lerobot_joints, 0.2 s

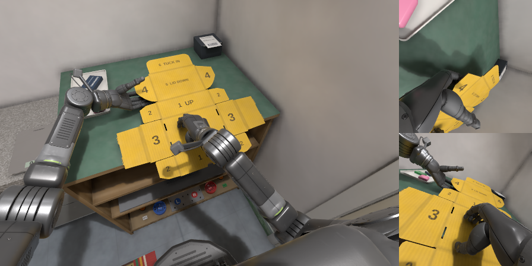R joints 10 15 -23 125 -2 -69 39, 472 -110 866, 35 26 -90, 94 -9 34, 62, tips 15 8 124, 21 85 125, 4 86 125, -12 86 122, -27 88 110. L joints 56 7 -29 49 83 -55 86, 681 -26 938, 13 -98 15, -48 7 87, 96, tips 15 12 123, 21 -105 124, 4 -106 125, -13 -107 122, -28 -104 102. Torso joints 284. Base. Head -19 49. Camera 94 -33 1368, 58 -21 -79, -32 -95 1
{"right_j1.pos": 9.8, "right_j2.pos": 14.8, "right_j3.pos": -23.3, "right_j4.pos": 125.4, "right_j5.pos": -1.8, "right_j6.pos": -69.0, "right_j7.pos": 38.9, "right_grip.pos": 65, "right_thumb_x.pos": 14.9, "right_thumb_y.pos": 8.3, "right_thumb_z.pos": 124.3, "right_index_x.pos": 21.1, "right_index_y.pos": 85.4, "right_index_z.pos": 125.5, "right_middle_x.pos": 4.1, "right_middle_y.pos": 85.8, "right_middle_z.pos": 125.3, "right_ring_x.pos": -12.4, "right_ring_y.pos": 86.0, "right_ring_z.pos": 121.7, "right_little_x.pos": -27.0, "right_little_y.pos": 87.9, "right_little_z.pos": 109.6, "left_j1.pos": 55.5, "left_j2.pos": 6.9, "left_j3.pos": -29.2, "left_j4.pos": 48.9, "left_j5.pos": 83.1, "left_j6.pos": -55.0, "left_j7.pos": 85.5, "left_grip.pos": 100, "left_thumb_x.pos": 15.1, "left_thumb_y.pos": 12.1, "left_thumb_z.pos": 123.0, "left_index_x.pos": 21.5, "left_index_y.pos": -105.4, "left_index_z.pos": 124.3, "left_middle_x.pos": 4.2, "left_middle_y.pos": -105.9, "left_middle_z.pos": 125.2, "left_ring_x.pos": -12.5, "left_ring_y.pos": -106.9, "left_ring_z.pos": 121.5, "left_little_x.pos": -28.1, "left_little_y.pos": -104.4, "left_little_z.pos": 102.2, "t1.pos": 284.2, "forward.pos": 0.0, "left.pos": 0.0, "turn_left.pos": 0.0, "pan.pos": -18.9, "tilt.pos": 49.0}

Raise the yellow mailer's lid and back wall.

{"right_j1.pos": 10.0, "right_j2.pos": 14.8, "right_j3.pos": -23.4, "right_j4.pos": 124.6, "right_j5.pos": -1.6, "right_j6.pos": -69.2, "right_j7.pos": 38.8, "right_grip.pos": 65, "right_thumb_x.pos": 14.7, "right_thumb_y.pos": 7.7, "right_thumb_z.pos": 124.5, "right_index_x.pos": 21.2, "right_index_y.pos": 85.1, "right_index_z.pos": 125.5, "right_middle_x.pos": 4.1, "right_middle_y.pos": 85.7, "right_middle_z.pos": 125.4, "right_ring_x.pos": -12.4, "right_ring_y.pos": 85.8, "right_ring_z.pos": 121.7, "right_little_x.pos": -27.5, "right_little_y.pos": 88.6, "right_little_z.pos": 109.4, "left_j1.pos": 55.6, "left_j2.pos": 6.1, "left_j3.pos": -30.1, "left_j4.pos": 50.7, "left_j5.pos": 81.5, "left_j6.pos": -54.2, "left_j7.pos": 88.4, "left_grip.pos": 100, "left_thumb_x.pos": 15.1, "left_thumb_y.pos": 12.0, "left_thumb_z.pos": 123.1, "left_index_x.pos": 21.1, "left_index_y.pos": -105.6, "left_index_z.pos": 124.2, "left_middle_x.pos": 4.2, "left_middle_y.pos": -106.1, "left_middle_z.pos": 125.2, "left_ring_x.pos": -12.5, "left_ring_y.pos": -106.9, "left_ring_z.pos": 121.5, "left_little_x.pos": -28.1, "left_little_y.pos": -104.4, "left_little_z.pos": 102.2, "t1.pos": 284.1, "forward.pos": 0.0, "left.pos": 0.2, "turn_left.pos": 0.0, "pan.pos": -18.9, "tilt.pos": 49.0}
